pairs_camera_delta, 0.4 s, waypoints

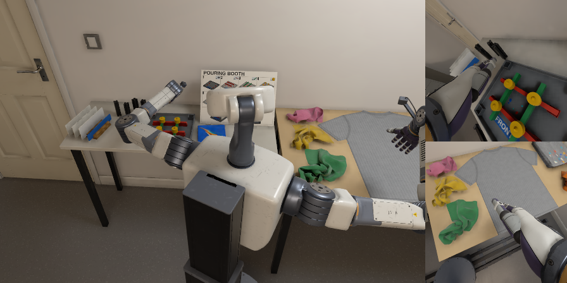R 662 26 1156, -54 63 57, 69 -7 72, 32, tips 64 99 76, 26 141 101, 4 151 105, -17 142 101, -38 120 90. L -267 -147 1625, 0 76 65, 84 35 -41, 30, tips 56 -104 74, 27 -144 97, 4 -153 102, -18 -145 98, -40 -123 85. Base. Camera 1846, -1 -76 -65

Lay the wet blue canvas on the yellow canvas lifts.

R: position x=+0 y=+0 z=+0 grip=-3 thumb thumb_x=-9 thumb_y=+5 thumb_z=-2 index index_x=+0 index_y=+2 index_z=-3 middle middle_x=+1 middle_y=+3 middle_z=-3 ring ring_x=-1 ring_y=+3 ring_z=-3 little little_x=-2 little_y=+3 little_z=-4 | L: position x=+0 y=+0 z=+0 grip=-1 thumb thumb_x=+0 thumb_y=+0 thumb_z=+0 index index_x=+0 index_y=+1 index_z=+1 middle middle_x=+0 middle_y=+0 middle_z=+0 ring ring_x=+0 ring_y=+0 ring_z=+0 little little_x=+0 little_y=+0 little_z=+1 | base forward=-2 left=+6 turn_left=+1.0
